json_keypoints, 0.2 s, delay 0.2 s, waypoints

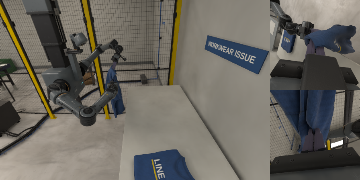R 365 119 1151, -27 96 -9, -96 -27 0, 6. L 391 174 1279, -27 -66 -70, -25 75 -61, 6. Base. Camera 644 -1037 1713, -4 87 -49, 100 2 -5
{"right": {"points": [396.8, 3.6, 1161.7, 377.1, 122.3, 1151.2, 352.0, 115.2, 1151.1]}, "left": {"points": [422.6, 253.4, 1363.9, 387.3, 184.3, 1271.4, 393.8, 164.4, 1287.5]}, "base": [0.0, 0.0, 0.000]}

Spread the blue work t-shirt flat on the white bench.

{"right": {"points": [396.8, 3.4, 1161.7, 374.4, 121.2, 1151.0, 355.1, 115.8, 1150.8]}, "left": {"points": [423.4, 253.6, 1363.7, 388.6, 182.8, 1272.6, 394.0, 166.4, 1286.0]}, "base": [-0.2, 0.3, 0.000]}
